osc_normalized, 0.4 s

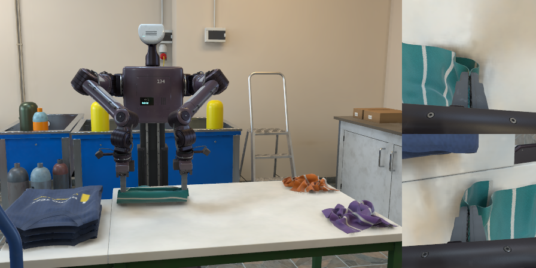R 539 -144 874, -17 0 -98, -98 0 17, 2. L 541 95 874, -17 0 -98, 98 0 -17, 2. Base. Camera 2176 -100 1349, -97 16 -16, 16 99 0

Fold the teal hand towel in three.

[0.208, 0.004, -0.172, -0.003, -0.040, -0.001, 1.00, 0.214, -0.001, -0.173, 0.009, -0.039, -0.001, 1.00, 0.000, 0.000, 0.000]
